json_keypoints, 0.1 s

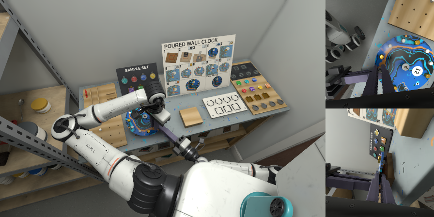R 336 309 42, 39 92 0, 0 0 -100, 6. L 314 329 78, -1 0 -100, 38 92 0, 11. Base. Camera 23 207 744, 51 16 -85, 36 -93 4
{"right": {"points": [289.0, 198.9, 42.4, 335.9, 309.4, 55.4, 335.9, 309.4, 29.6]}, "left": {"points": [314.7, 329.2, 198.3, 319.9, 343.4, 78.3, 308.2, 315.1, 78.4]}, "base": [0.0, 0.0, 0.000]}

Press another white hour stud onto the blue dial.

{"right": {"points": [289.1, 199.0, 42.1, 335.9, 309.4, 52.3, 336.0, 309.4, 32.3]}, "left": {"points": [316.5, 326.6, 195.3, 320.2, 336.0, 75.3, 312.5, 317.5, 75.3]}}
